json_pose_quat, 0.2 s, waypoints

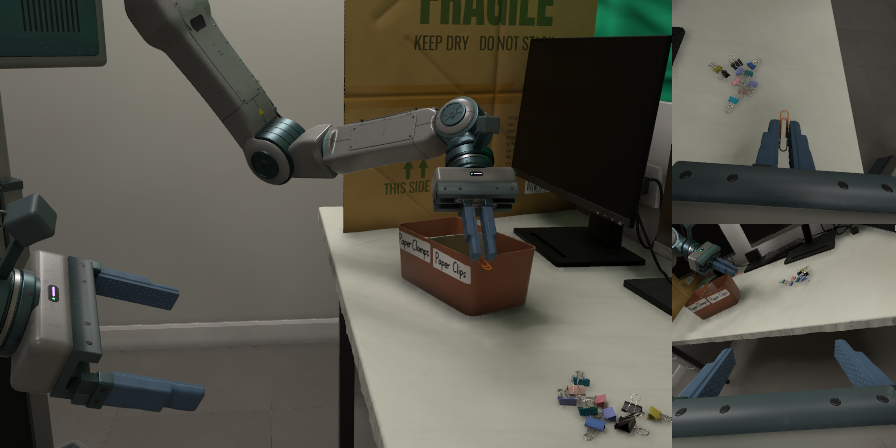R 655 -134 166, 31 86 -41, 83 -45 -33, 110. L 698 334 143, 47 -53 -70, -74 -67 0, 9. Camera 1083 -435 405, -62 74 -26, 77 64 0
{"right": {"position": [0.655, -0.134, 0.166], "rotation": [0.390, -0.763, -0.349, -0.379], "gripper": 0.110}, "left": {"position": [0.698, 0.334, 0.143], "rotation": [0.159, 0.843, -0.375, 0.351], "gripper": 0.009}}

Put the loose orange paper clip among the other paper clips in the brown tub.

{"right": {"rotation": [0.390, -0.763, -0.349, -0.380]}, "left": {"position": [0.667, 0.391, 0.155], "rotation": [0.127, 0.874, -0.343, 0.320], "gripper": 0.008}}
